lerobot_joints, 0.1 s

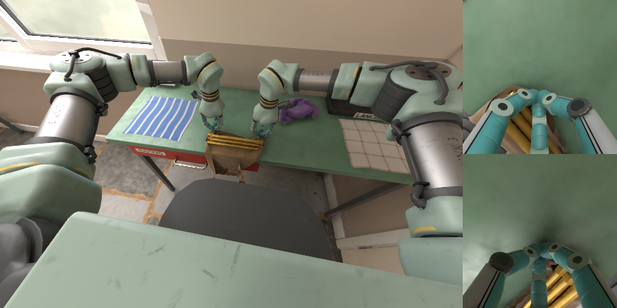R joints 95 14 -106 84 -111 88 42, 540 -33 761, 3 1 -100, -100 -2 -3, 0, tips 0 -5 148, 5 3 148, -9 4 148. L joints 92 32 -100 94 -120 96 33, 535 161 768, 3 1 -100, 100 0 3, 0, tips 0 4 147, 5 -4 148, -5 -4 148. Torso joints 220. Base. Head 10 56. Camera 97 13 1243, 55 10 -83, 17 -99 0
{"right_j1.pos": 94.6, "right_j2.pos": 13.9, "right_j3.pos": -106.1, "right_j4.pos": 83.8, "right_j5.pos": -111.5, "right_j6.pos": 88.5, "right_j7.pos": 41.9, "right_grip.pos": 0, "right_thumb_x.pos": 0.0, "right_thumb_y.pos": -4.9, "right_thumb_z.pos": 147.8, "right_index_x.pos": 5.4, "right_index_y.pos": 3.3, "right_index_z.pos": 147.6, "right_middle_x.pos": -8.8, "right_middle_y.pos": 3.9, "right_middle_z.pos": 147.6, "left_j1.pos": 92.1, "left_j2.pos": 32.2, "left_j3.pos": -100.3, "left_j4.pos": 94.1, "left_j5.pos": -120.0, "left_j6.pos": 95.8, "left_j7.pos": 33.4, "left_grip.pos": 0, "left_thumb_x.pos": 0.0, "left_thumb_y.pos": 3.7, "left_thumb_z.pos": 146.5, "left_index_x.pos": 4.8, "left_index_y.pos": -4.3, "left_index_z.pos": 147.9, "left_middle_x.pos": -5.3, "left_middle_y.pos": -3.8, "left_middle_z.pos": 148.4, "t1.pos": 219.9, "forward.pos": 0.0, "left.pos": 0.0, "turn_left.pos": 0.0, "pan.pos": 9.9, "tilt.pos": 55.9}

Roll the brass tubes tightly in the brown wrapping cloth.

{"right_j1.pos": 94.7, "right_j2.pos": 13.3, "right_j3.pos": -106.2, "right_j4.pos": 80.5, "right_j5.pos": -110.6, "right_j6.pos": 88.7, "right_j7.pos": 38.9, "right_grip.pos": 35, "right_thumb_x.pos": 0.0, "right_thumb_y.pos": 27.9, "right_thumb_z.pos": 122.9, "right_index_x.pos": -30.5, "right_index_y.pos": -17.7, "right_index_z.pos": 110.8, "right_middle_x.pos": 29.6, "right_middle_y.pos": -17.7, "right_middle_z.pos": 110.9, "left_j1.pos": 92.2, "left_j2.pos": 31.9, "left_j3.pos": -100.5, "left_j4.pos": 91.1, "left_j5.pos": -119.3, "left_j6.pos": 95.5, "left_j7.pos": 30.7, "left_grip.pos": 36, "left_thumb_x.pos": 0.0, "left_thumb_y.pos": -25.9, "left_thumb_z.pos": 123.7, "left_index_x.pos": -32.9, "left_index_y.pos": 18.7, "left_index_z.pos": 109.4, "left_middle_x.pos": 33.1, "left_middle_y.pos": 18.8, "left_middle_z.pos": 108.7, "t1.pos": 219.9, "forward.pos": -0.1, "left.pos": 0.0, "turn_left.pos": 0.0, "pan.pos": 9.9, "tilt.pos": 55.9}
